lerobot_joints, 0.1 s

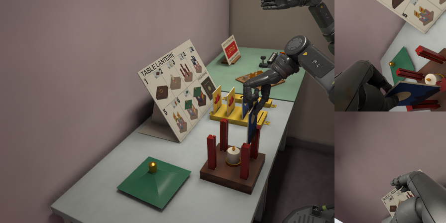R joints 39 56 6 114 -83 53 -101, 441 -251 493, 16 99 3, 99 -17 3, 96, tips 15 -12 123, 21 106 124, 4 106 125, -13 107 122, -28 104 102. L joints 125 79 -108 135 61 -93 47, 374 380 266, 2 41 -91, -100 -7 -5, 0, tips 16 -37 124, 17 -50 125, 6 -45 63, -10 -43 55, -22 -42 51. Torso joints 381. Base. Camera 199 1169 725, 46 -74 -49, -87 -48 -9
{"right_j1.pos": 38.6, "right_j2.pos": 55.7, "right_j3.pos": 6.5, "right_j4.pos": 114.2, "right_j5.pos": -83.2, "right_j6.pos": 53.5, "right_j7.pos": -101.1, "right_grip.pos": 100, "right_thumb_x.pos": 14.9, "right_thumb_y.pos": -12.0, "right_thumb_z.pos": 123.1, "right_index_x.pos": 21.1, "right_index_y.pos": 105.6, "right_index_z.pos": 124.2, "right_middle_x.pos": 3.9, "right_middle_y.pos": 106.3, "right_middle_z.pos": 125.3, "right_ring_x.pos": -12.5, "right_ring_y.pos": 106.7, "right_ring_z.pos": 121.6, "right_little_x.pos": -28.1, "right_little_y.pos": 104.4, "right_little_z.pos": 102.2, "left_j1.pos": 125.2, "left_j2.pos": 79.4, "left_j3.pos": -107.6, "left_j4.pos": 134.5, "left_j5.pos": 60.6, "left_j6.pos": -92.7, "left_j7.pos": 47.3, "left_grip.pos": 0, "left_thumb_x.pos": 15.5, "left_thumb_y.pos": -37.2, "left_thumb_z.pos": 124.2, "left_index_x.pos": 16.9, "left_index_y.pos": -50.3, "left_index_z.pos": 125.2, "left_middle_x.pos": 6.3, "left_middle_y.pos": -45.0, "left_middle_z.pos": 62.9, "left_ring_x.pos": -9.9, "left_ring_y.pos": -42.8, "left_ring_z.pos": 55.5, "left_little_x.pos": -22.2, "left_little_y.pos": -42.0, "left_little_z.pos": 50.9, "t1.pos": 381.3, "forward.pos": 0.0, "left.pos": 0.0, "turn_left.pos": 0.0}

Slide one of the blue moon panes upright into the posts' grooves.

{"right_j1.pos": 38.6, "right_j2.pos": 55.7, "right_j3.pos": 6.5, "right_j4.pos": 114.2, "right_j5.pos": -83.2, "right_j6.pos": 53.5, "right_j7.pos": -101.1, "right_grip.pos": 100, "right_thumb_x.pos": 14.9, "right_thumb_y.pos": -12.0, "right_thumb_z.pos": 123.1, "right_index_x.pos": 21.1, "right_index_y.pos": 105.6, "right_index_z.pos": 124.3, "right_middle_x.pos": 3.9, "right_middle_y.pos": 106.3, "right_middle_z.pos": 125.3, "right_ring_x.pos": -12.6, "right_ring_y.pos": 106.7, "right_ring_z.pos": 121.6, "right_little_x.pos": -28.1, "right_little_y.pos": 104.3, "right_little_z.pos": 102.2, "left_j1.pos": 122.2, "left_j2.pos": 79.9, "left_j3.pos": -109.1, "left_j4.pos": 135.6, "left_j5.pos": 56.9, "left_j6.pos": -91.1, "left_j7.pos": 49.7, "left_grip.pos": 0, "left_thumb_x.pos": 19.4, "left_thumb_y.pos": -50.6, "left_thumb_z.pos": 119.5, "left_index_x.pos": 17.6, "left_index_y.pos": -45.7, "left_index_z.pos": 123.0, "left_middle_x.pos": 6.3, "left_middle_y.pos": -45.0, "left_middle_z.pos": 62.8, "left_ring_x.pos": -10.1, "left_ring_y.pos": -42.2, "left_ring_z.pos": 56.0, "left_little_x.pos": -21.8, "left_little_y.pos": -42.1, "left_little_z.pos": 51.1, "t1.pos": 381.3, "forward.pos": 0.0, "left.pos": 0.1, "turn_left.pos": 0.0}
